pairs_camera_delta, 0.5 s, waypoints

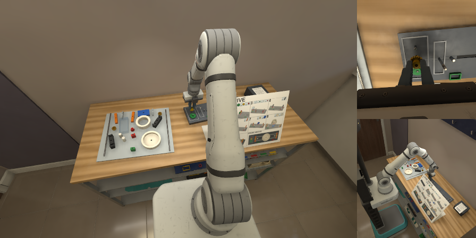R 85 -76 937, 0 62 78, 97 -20 16, 15. Base. Head -9 52. Camera 763, 0 -62 -78

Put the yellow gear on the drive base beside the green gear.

position x=-1 y=+4 z=+4 rotation rx=+0.1 ry=+0.0 rz=+0.0 grip=-8 | base forward=+1 left=+0 turn_left=-0.1 | head pan=-0.2 tilt=-0.1
